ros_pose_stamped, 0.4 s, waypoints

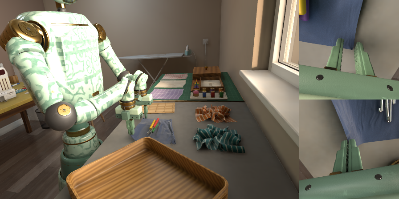R 344 -70 38, 0 -1 -100, 100 -3 0, 1. L 336 131 25, 0 0 -100, -100 2 0, 21. Base. Camera 670 -792 454, -28 90 -33, 96 27 -8
right_pose: {position: {x: 0.3440, y: -0.0705, z: 0.0377}, orientation: {x: 0.719, y: 0.695, z: -0.001, w: 0.003}}
right_gripper: {position: 0.0014}
left_pose: {position: {x: 0.3363, y: 0.1308, z: 0.0254}, orientation: {x: -0.699, y: 0.715, z: 0.000, w: 0.000}}
left_gripper: {position: 0.0210}
base: {forward: 0.0000, left: 0.0000, turn_left: 0.000}

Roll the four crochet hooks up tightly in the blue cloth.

right_pose: {position: {x: 0.3437, y: -0.0704, z: 0.0370}, orientation: {x: 0.718, y: 0.696, z: 0.003, w: 0.008}}
right_gripper: {position: 0.0008}
left_pose: {position: {x: 0.3353, y: 0.1313, z: 0.0180}, orientation: {x: -0.699, y: 0.715, z: 0.004, w: 0.000}}
base: {forward: -0.0003, left: 0.0003, turn_left: 0.000}
